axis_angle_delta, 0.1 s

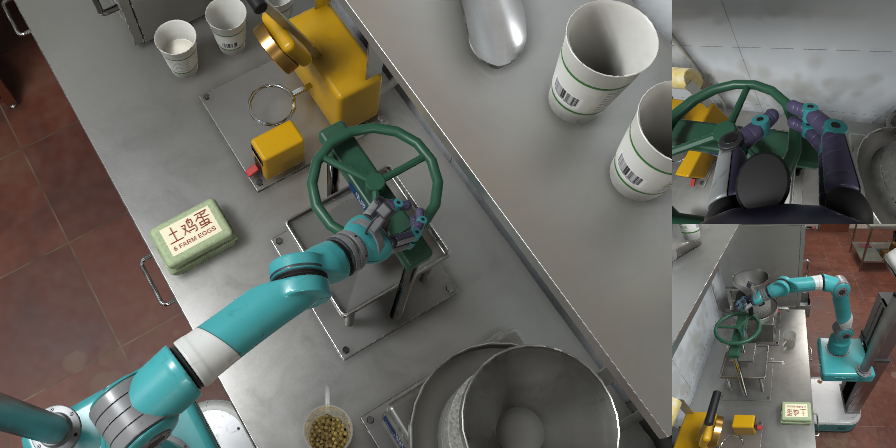R 604 84 465, 90 15 -40, 17 -99 0, 8, tips 0 -12 122, 10 10 123, -10 10 123. Camera 282 -214 1476, 20 31 -93, 86 -52 1

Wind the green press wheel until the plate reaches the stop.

position: 1.5 -0.5 0.0; rotation: 0.00 0.00 -1.00 1.0; gripper: 0.7; thumb: 0.0 0.1 0.0; index: 0.0 0.0 0.0; middle: 0.0 0.0 0.0
